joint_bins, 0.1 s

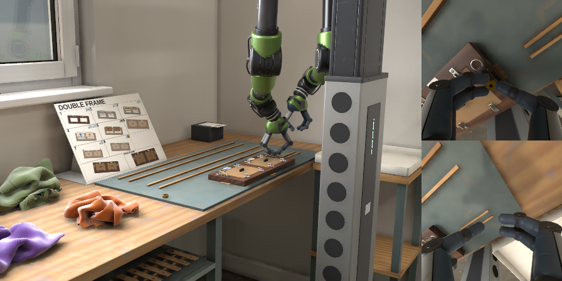R joints 55 -18 98 36 -98 65, 261 -370 101, 0 0 -100, -51 -86 0, 21, tips 0 -20 129, 12 18 130, -12 19 130. L joints -57 9 59 43 -66 85, 250 -168 39, 0 0 -100, -70 -71 0, 9, tips 0 14 129, 12 -12 130, -12 -11 131. Torso joints 825. Base. Camera -673 1575 508, 57 -80 -21, -82 -58 0

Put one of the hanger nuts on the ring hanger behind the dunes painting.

128 128 128 128 128 128 44 128 128 128 128 128 128 128 128 128 128 128 127 128 128 127 0 128 128 128 128 128 128 128 128 128 128 128 128 128
